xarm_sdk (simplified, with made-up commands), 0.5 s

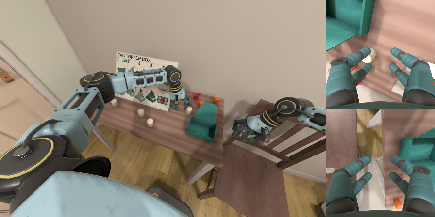R 527 -172 91, -2 26 -97, -7 96 26, 36, tips 19 -26 131, 19 26 131, -19 26 131, -19 -26 131. L 566 148 90, 11 -27 -96, -34 89 -29, 36, tips 19 26 131, 19 -26 131, -19 -26 131, -19 26 131. Base. Head 27 48. Camera 124 37 567, 59 31 -74, 46 -89 0
right.set_servo_cartesian([526.8, -171.9, 91.3, 165.1, -0.2, -176.0])
right.set_gripper_position(273)
right.move_thumb(18.6, -25.7, 130.9)
right.move_index(18.6, 26.3, 131.4)
right.move_middle(-18.6, 26.0, 130.7)
right.move_ring(-18.6, -26.5, 130.7)
left.set_servo_cartesian([566.1, 148.3, 90.1, -162.9, 0.5, -159.0])
left.set_gripper_position(272)
left.move_thumb(18.6, 25.9, 130.7)
left.move_index(18.6, -25.9, 130.8)
left.move_middle(-18.6, -25.7, 130.8)
left.move_ring(-18.6, 26.1, 131.0)
base.move(0.0, 0.0, 0.0)
head.move(27.5, 48.0)

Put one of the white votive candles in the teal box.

right.set_servo_cartesian([526.9, -172.7, 91.0, 165.0, -0.2, -176.0])
right.set_gripper_position(269)
right.move_thumb(18.6, -25.6, 130.9)
right.move_index(18.6, 26.1, 131.3)
right.move_middle(-18.6, 26.1, 130.6)
right.move_ring(-18.6, -26.9, 130.5)
left.set_servo_cartesian([617.9, 102.7, 80.3, -157.1, -0.1, -146.6])
left.set_gripper_position(274)
left.move_thumb(18.6, 26.1, 130.7)
left.move_index(18.6, -26.0, 130.7)
left.move_middle(-18.6, -25.8, 130.8)
left.move_ring(-18.6, 26.2, 130.9)
